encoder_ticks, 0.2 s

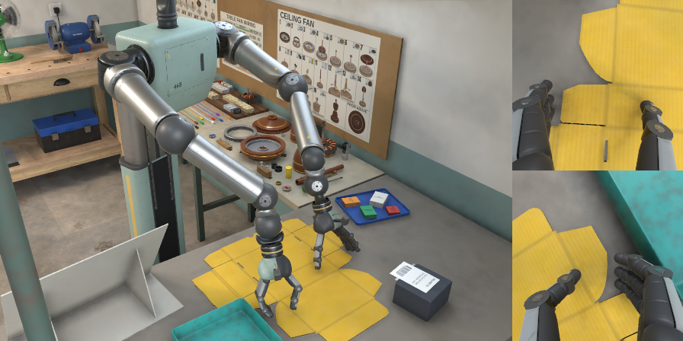R joints 80 19 -124 54 -46 -11 -95, 715 -286 832, 35 -22 -91, -67 -74 -8, 50, tips 0 -35 145, 23 33 146, 0 33 146, -23 33 146. L joints 75 1 -120 47 -35 -8 -143, 719 9 825, 44 -13 -89, -28 -96 1, 126, tips 0 76 145, 23 -74 147, 0 -74 147, -23 -75 146. Torso joints 842. Base. Camera 1298 -1147 1834, -53 69 -48, 79 61 0
2953,2267,636,2658,1523,1921,964,50,0,-35,145,23,33,146,0,33,146,-23,33,146,2901,2057,681,2583,1647,1956,416,126,0,76,145,23,-74,147,0,-74,147,-23,-75,146,842,0,0,2048

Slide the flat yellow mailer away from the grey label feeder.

2949,2262,635,2648,1525,1925,961,51,0,-35,145,23,34,146,0,34,146,-23,34,146,2894,2055,680,2571,1653,1963,412,126,0,76,145,23,-74,147,0,-74,147,-23,-74,147,842,0,0,2048
